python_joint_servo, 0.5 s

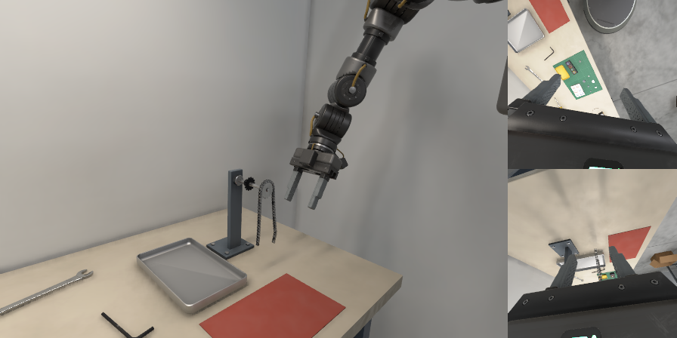R joints 48 110 -116 110 -2 16 47, 185 -583 132, 40 31 -87, -62 79 -1, 60. L joints 139 -15 -122 90 -42 48 -158, 449 -83 446, 0 0 -100, 0 100 0, 110. Torso joints 853. Camera 365 65 362, -10 -97 -23, -100 9 3
right.servo_j([0.837, 1.926, -2.016, 1.924, -0.035, 0.279, 0.815])
right.gripper.move(0.060)
left.servo_j([2.433, -0.259, -2.126, 1.562, -0.732, 0.832, -2.762])
left.gripper.move(0.110)
torso.move(0.853)

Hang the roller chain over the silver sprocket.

right.servo_j([0.825, 1.996, -1.998, 1.911, -0.058, 0.358, 0.789])
left.servo_j([2.432, -0.259, -2.125, 1.564, -0.732, 0.829, -2.761])
torso.move(0.854)
